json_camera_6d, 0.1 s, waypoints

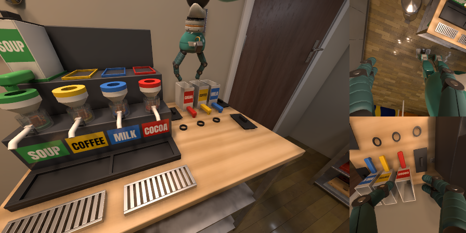R 56 -166 474, -4 75 66, -98 10 -17, 60, tips 0 -39 146, 12 38 146, -12 38 146. L -364 27 -187, 0 85 52, 79 -32 52, 126, tips 0 75 145, 12 -74 147, -12 -74 147. Base. Head -38 31. Camera 287, 0 -85 -52
{"right": {"position": [0.056, -0.166, 0.474], "rotation": [0.190, 0.652, -0.734, -0.981, 0.096, -0.169], "gripper": 0.060, "thumb": [0.000, -0.039, 0.146], "index": [0.012, 0.038, 0.146], "middle": [-0.012, 0.038, 0.146]}, "left": {"position": [-0.364, 0.027, -0.187], "rotation": [-0.614, -0.412, 0.674, 0.789, -0.321, 0.523], "gripper": 0.126, "thumb": [0.000, 0.075, 0.145], "index": [0.012, -0.074, 0.147], "middle": [-0.012, -0.074, 0.147]}, "base": [0.000, 0.000, 0.000], "head": [-0.661, 0.547]}

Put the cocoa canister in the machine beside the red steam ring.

{"right": {"position": [0.061, -0.176, 0.522], "rotation": [0.327, 0.657, -0.679, -0.942, 0.173, -0.286], "gripper": 0.060, "thumb": [0.000, -0.039, 0.146], "index": [0.012, 0.038, 0.146], "middle": [-0.012, 0.038, 0.146]}, "left": {"position": [-0.364, 0.027, -0.187], "rotation": [-0.614, -0.411, 0.674, 0.789, -0.321, 0.524], "gripper": 0.126, "thumb": [0.000, 0.075, 0.145], "index": [0.012, -0.074, 0.147], "middle": [-0.012, -0.074, 0.147]}, "base": [0.000, 0.000, 0.000], "head": [-0.649, 0.542]}
